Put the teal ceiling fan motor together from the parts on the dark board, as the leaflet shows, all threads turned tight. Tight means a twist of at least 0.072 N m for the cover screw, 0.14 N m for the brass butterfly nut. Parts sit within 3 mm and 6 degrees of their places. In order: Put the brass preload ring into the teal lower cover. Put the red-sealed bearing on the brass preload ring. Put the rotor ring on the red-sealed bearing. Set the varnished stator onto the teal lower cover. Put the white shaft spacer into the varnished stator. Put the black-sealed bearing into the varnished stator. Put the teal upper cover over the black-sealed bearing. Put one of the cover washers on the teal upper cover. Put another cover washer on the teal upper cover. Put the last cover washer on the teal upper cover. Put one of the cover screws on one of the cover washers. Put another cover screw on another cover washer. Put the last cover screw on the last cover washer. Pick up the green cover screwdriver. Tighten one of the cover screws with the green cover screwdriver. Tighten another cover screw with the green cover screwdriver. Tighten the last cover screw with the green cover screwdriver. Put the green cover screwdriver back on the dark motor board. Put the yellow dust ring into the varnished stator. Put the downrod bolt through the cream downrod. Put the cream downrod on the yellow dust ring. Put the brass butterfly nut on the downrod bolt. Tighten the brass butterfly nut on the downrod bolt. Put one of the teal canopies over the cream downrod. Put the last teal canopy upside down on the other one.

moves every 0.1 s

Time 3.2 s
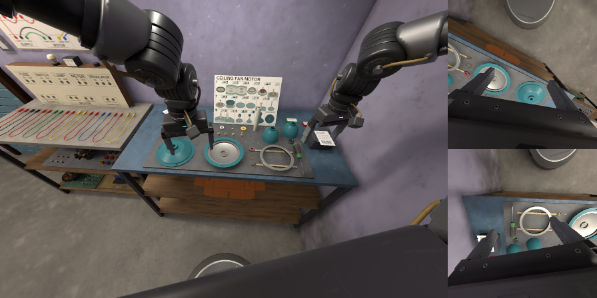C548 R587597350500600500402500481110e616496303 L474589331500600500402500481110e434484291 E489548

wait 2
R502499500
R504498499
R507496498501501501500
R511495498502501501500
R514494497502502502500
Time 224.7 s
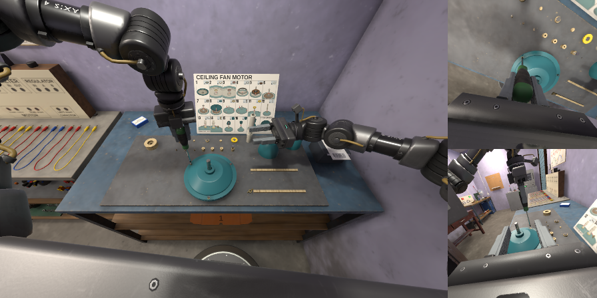C550 R523592344401506492492500600050e631567296 L464594342500600500595500532029e409504322 E506550

L501499501500435500500
L502499501500435500500
L501500501500435500500e501505503
L500500502500436500500e502499500
L500500502500435500500e503494497
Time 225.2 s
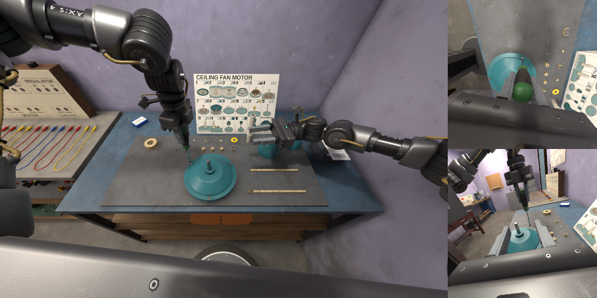C550 R523592344401506492492500600050e631567296 L464595343500600500517500599029e409506323 E506550

L500500501500435500500
L499502501500439500500
L499504501500459500500
L499506501500486500500e500503502
L500505499500520500500e502498500
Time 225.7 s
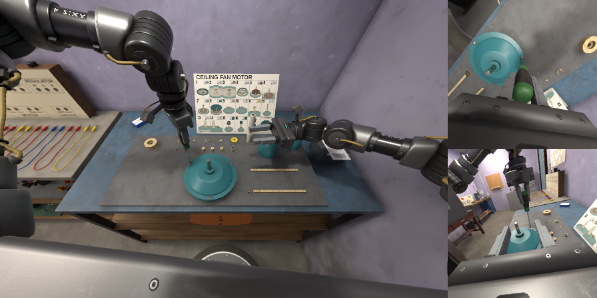C550 R523592344401506492492500600050e631567296 L464595344500600500442500582029e409507324 E506550

L501503498500546500500e503495498
L501502498500562500500
L500502498500566500500
L499501498500566500500
L499501498500566500500
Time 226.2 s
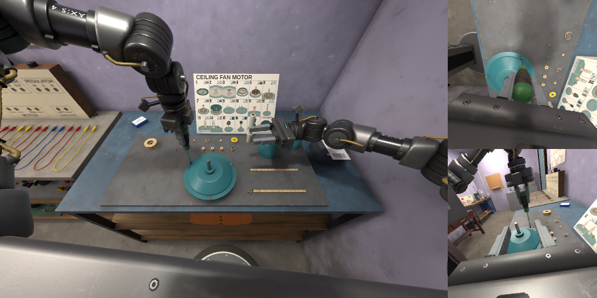C550 R523592344401506492492500600050e631567296 L464596343500600500530500595029e409505323 E506550

L499501499500565500500
L499501499500566501500
L498501499500566500500e503493497
L498501499500566500500
L498501499500566500500
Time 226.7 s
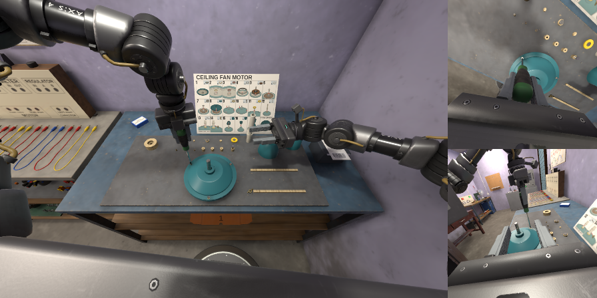C550 R523592345401506492492500600050e631567296 L464596342500600500596500529029e410503322 E506550

L498501500500565500500
L498501501500566500500e502493496
L498501501500566500500
L498501501501565500500
L499501501501565500500
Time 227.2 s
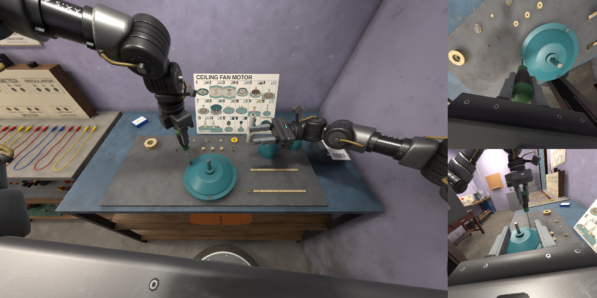C550 R523592345401506491491500600050e631567296 L463596343500600500562500422029e411500320 E506550

L499501502500565500500e504493497
L499501502500566500500
L500501502500565500500
L500501502500565500500
L501501502500565500500e501502501
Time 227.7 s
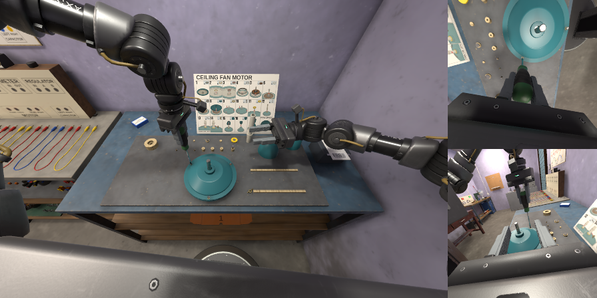C550 R523592345401506492492500600050e631567296 L463596343500600500460500408029e412498319 E506550

L501501501500562500500e497506503
L501501501500541500500
L500501500500518500500
hold
hold
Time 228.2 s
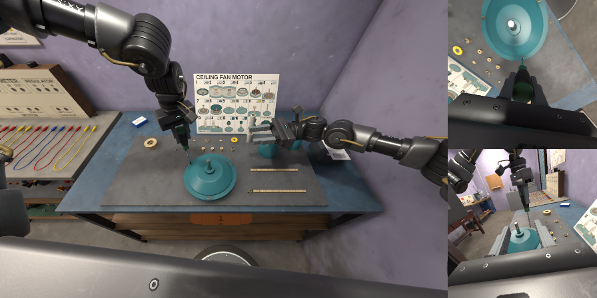C550 R523592344401506492492500600050e631567296 L463596344500600500416500446029e412499320 E506550

hold
L499497500500498500500
L499494500500492500500
L499494500500472500500
L500496499500452500500
L499499498500440500500
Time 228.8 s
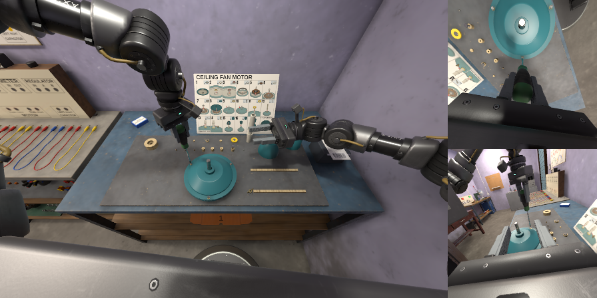C550 R523592344401506492492500600050e631567296 L463594344500600500438500421029e411499320 E506550

L500500498500437500500e495505502
L500500498500436500500
L501499498500435500500
L501499498500435500500
L501500499501436500500e497504502
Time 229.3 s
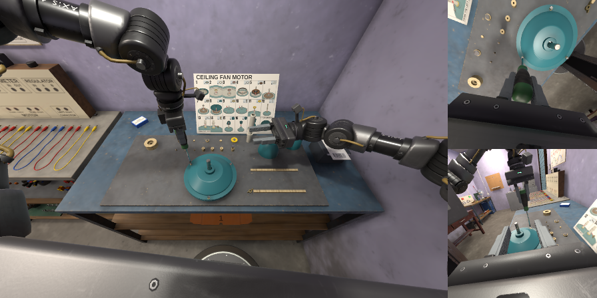C550 R523592344401506492492500600050e631567296 L463594343500600500539500408029e409503321 E506550

L500500499501436500500
L501500498500436500500
L502500498500436500500e499505503
L502500499500435500500
L502499500500435500500
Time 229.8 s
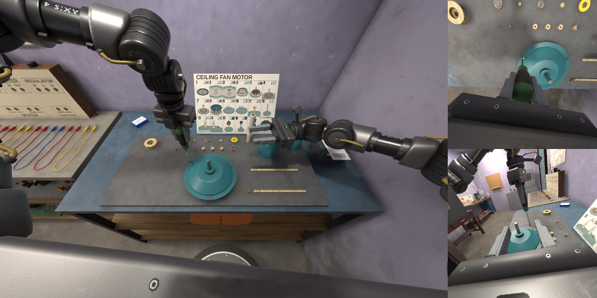C550 R523592344401506492492500600050e631567296 L464594342500600500599500490029e408505322 E506550

L502499501500435500500e500505503
L502500501500435500500
L502500501500436500500e503496499
L501500501500435500500e503495498
L500499502500435500500
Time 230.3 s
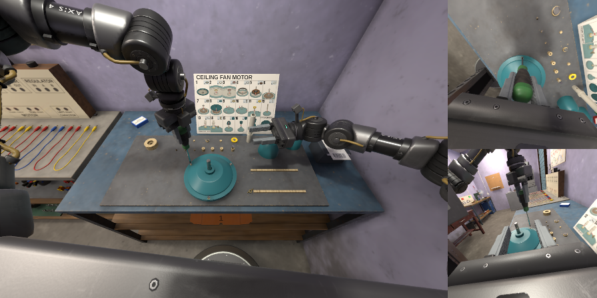C550 R523592344401506492492500600050e631567296 L464594343500600500556500583029e409505323 E506550

L500500501500435500500
L500500502500436500500e499504502
L499501502500436500500e502495498
L499502502500439500500
L500504500500459500500
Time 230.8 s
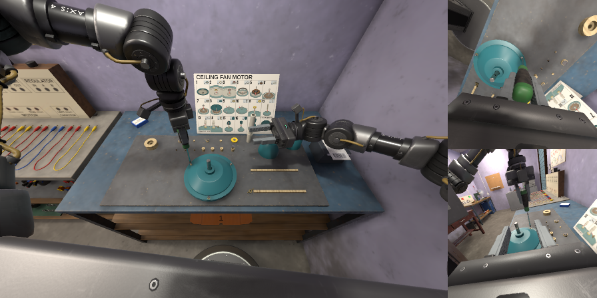C550 R523592344401506492492500600050e631567296 L464595344500600500455500589029e409506323 E506550

L500505499500486500500e500502502
L500504500500520500500e502497499
L500502499500546500500e503494498
L500502498500561500500
L500502498500565500500
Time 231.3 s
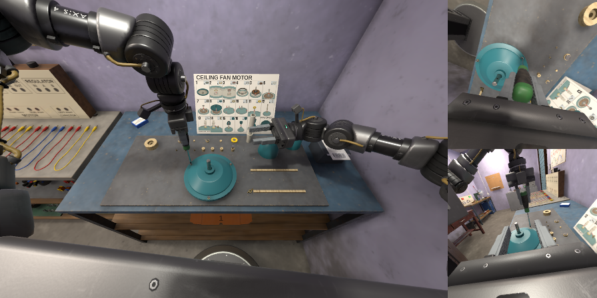C550 R523592345401506492492500600050e631567297 L464596343500600500487500599029e410506323 E506550

L500501498500566500500
L499501499500566500500
L499501499500565500500
L499501499500565500500
L498501499500565500500e502494497
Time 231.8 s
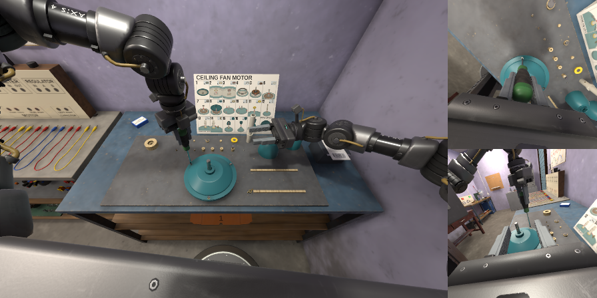C550 R523592345401506492492500600050e631567296 L464596343500600500582500558029e410504323 E506550

L498501499500565500500
L498501500500565500500
L498501500501565500500e503494496
L498501500500565500500
L498501501501565500500
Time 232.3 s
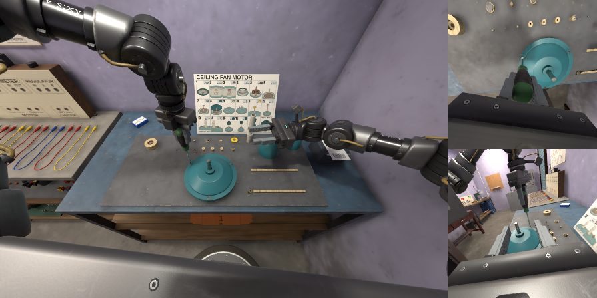C550 R523592344401506491491500600050e631567296 L463596342500600500589500455029e411501321 E506550

L498501501500565500500e503493497
L499501502500565500500
L499501502500565500500
L500501502500566500500
L500501502500565500500e499503501
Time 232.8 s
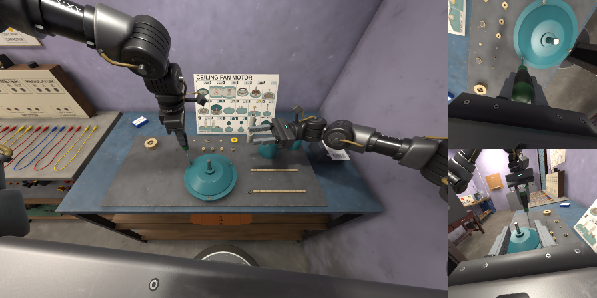C550 R523592345401506492492500600050e631567296 L463596343500600500502500400029e412498319 E506550

L500501502500565500500
L500501502500565499500
L500501501500561499500
L501501501500541500500
L501501500500518500500
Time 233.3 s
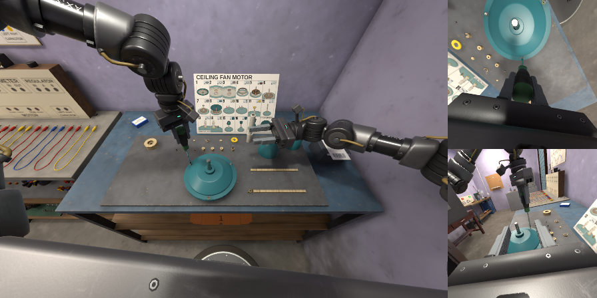C550 R523592345401506492492500600050e631567296 L463596344500600500418500443029e413498319 E506550

hold
L500501500
hold
L500499500500499500500
L500495500500497500500
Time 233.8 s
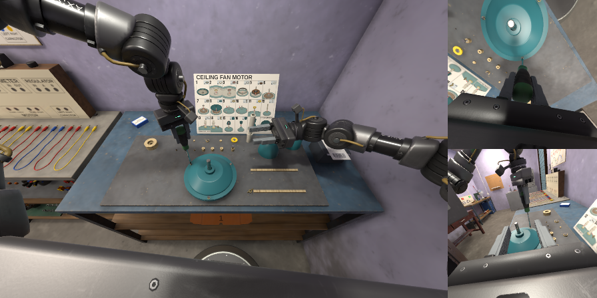C550 R523592344401506492492500600050e631567296 L463596344500600500416500446029e413498319 E506550

L499493500500483500500e499495497
L499495499500461500500e498498498
L499498498500444500500e496503501
L500500498500437500500
L500500499500435500500
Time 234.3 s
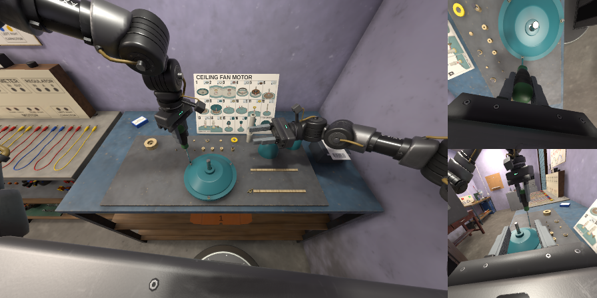C550 R523592344401506492492500600050e631567296 L463594343500600500465500406029e411498319 E506550

L500500498500436500500e496506503
L500500498500435500500
L501499498500436500500
L501499498500436500500e498505503
L501500499500436500500
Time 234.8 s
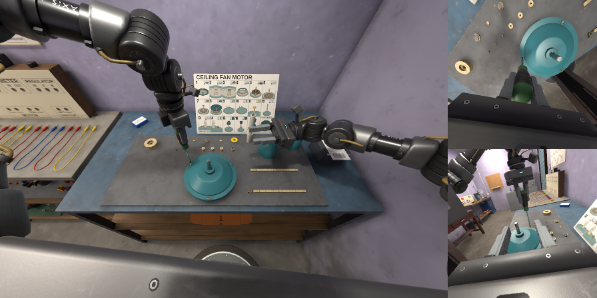C550 R523592344401506492492500600050e631567296 L463595342500600500566500424029e410502321 E506550

L501500499500435500500
L502500499500435500500e499506503
L502499500500435500500
L502500500500436500500
L502500500500436500500e501505503
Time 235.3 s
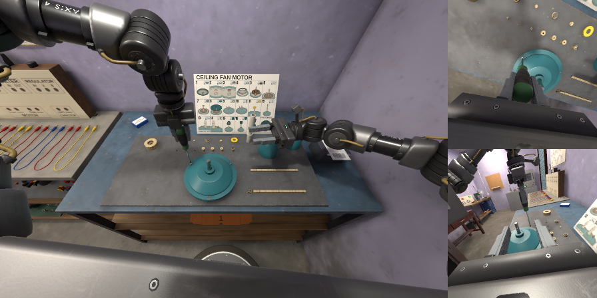C550 R523592344401506492492500600050e631567296 L464595342500600500597500523029e409505322 E506550

L501500501500436500500
L501499501500435500500
L501499501500435500500e500505503
L501500502500435500500
L501500502500436500500e504495498
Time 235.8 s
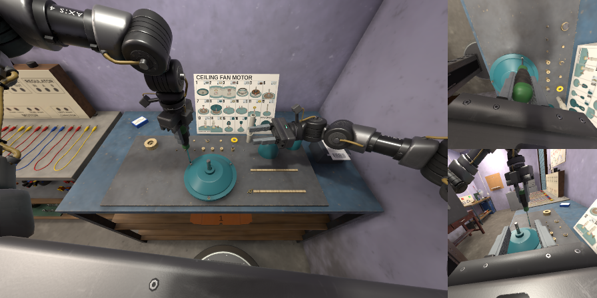C550 R523592344401506492492500600050e631567296 L464595343500600500537500593029e409507324 E506550

L500501502500435500500
L499501501500435500500e501499500
L499503501500448500500
L499505501500471500500
L500505500500503500500
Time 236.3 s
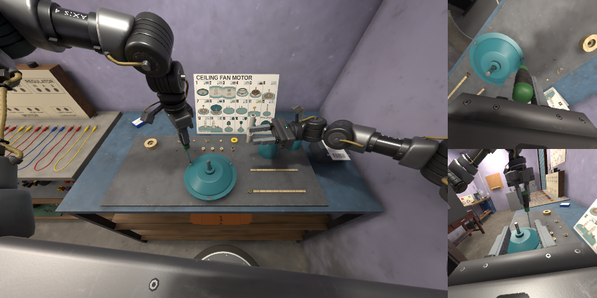C550 R523592344401506492492500600050e631567296 L464596344500600500442500582029e409508324 E506550

L500503499500533500500
L500501498500554500500e502494497
L500501498500562500500
L500501498500563500500
L500501498500563500500
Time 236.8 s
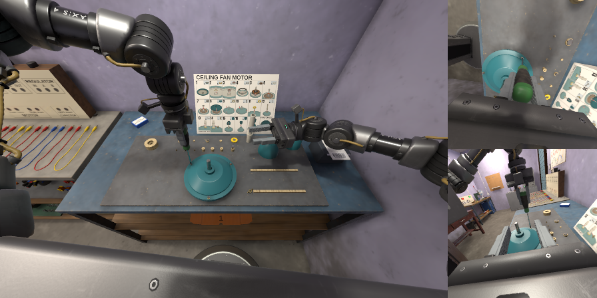C550 R523592345401506491491500600050e631567296 L464596343500600500507500600029e409506323 E506550

L499501498500562500500
L499501499500563500500
L499501499500563500500
L498501499500563500500
L498501499500563500500e502493496
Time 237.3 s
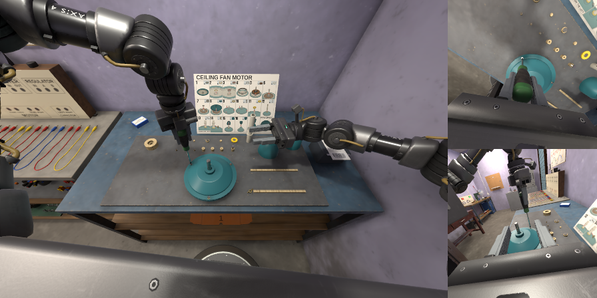C550 R523592344401506492492500600050e631567296 L464596342500600500594500535029e410505323 E506550

L498501500500563500500
L498501500500563500500
L498501501500563500500
L498501501500564500500e503493497
L498501501501564500500
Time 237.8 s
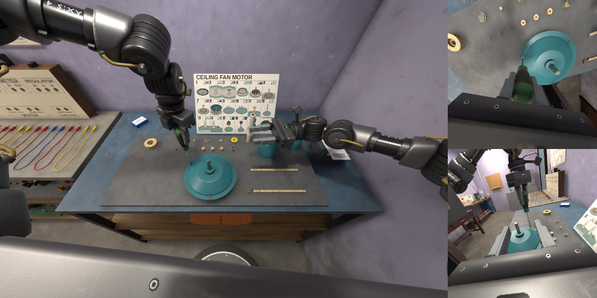C550 R523592344401506492492500600050e631567296 L463596343500600499577500437029e410502321 E506550

L499501501501564500500
L499501502501564500500e504494497
L500501502500552500500
L500501501500531500500
hold
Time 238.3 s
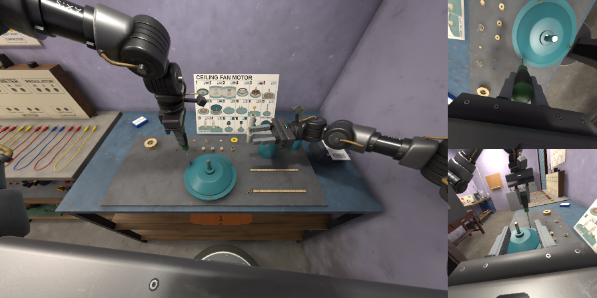C550 R523592344401506492492500600050e631567296 L463596343500600500504500400029e412499320 E506550

hold
hold
L500500500500496500500
L500500500500492500500
L500500500500492500500
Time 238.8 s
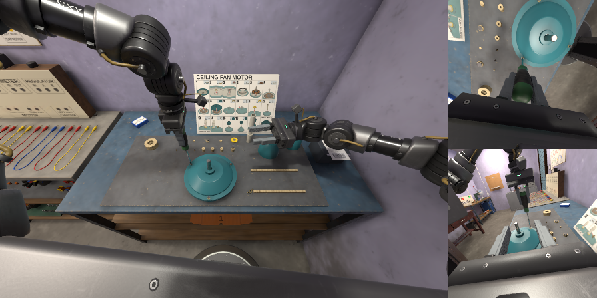C550 R523592344401506492492500600050e631567296 L463596343500600500506500400029e412499320 E506550

hold
L500497500
L500494500
L500494500
hold
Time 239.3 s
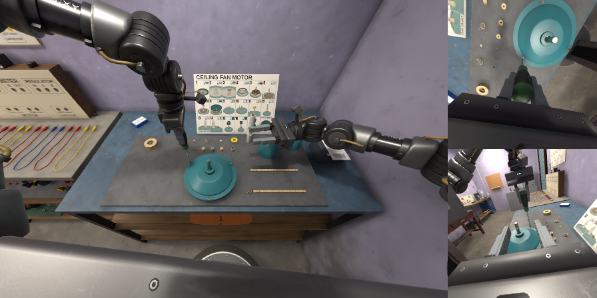C550 R523592344401506492492500600050e631567296 L463595343500600500510500400029e411499319 E506550

hold
hold
L501486498500496500500
L503474495500489500500
L509473488500471500500e501484488
L514483480500453500500e505490494
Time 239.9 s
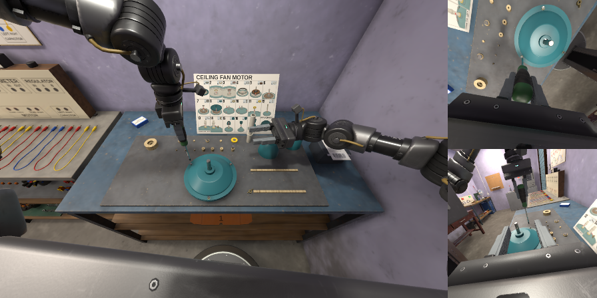C550 R523592344401506491491500600050e631567296 L464588341500600500526500403029e411495316 E506550

L517492475500441500500e507495498
L518496474500436500500e508498501
L518498474500435500500e510499502
L519498473500434500500e512499502
L519498473500435500500e513498502
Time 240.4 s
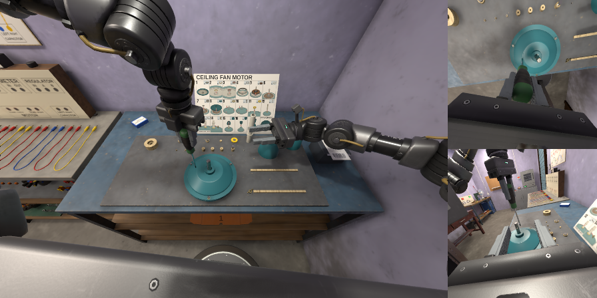C550 R523592344401506491491500600050e631567296 L473585329500600501596500472029e416493316 E506550

L519498473500435500500e514497501
L519497474500435500500e515496501
L518497474500435499500e516496500
L518497474499434499500e517495499
L518498474499434500500e519495499
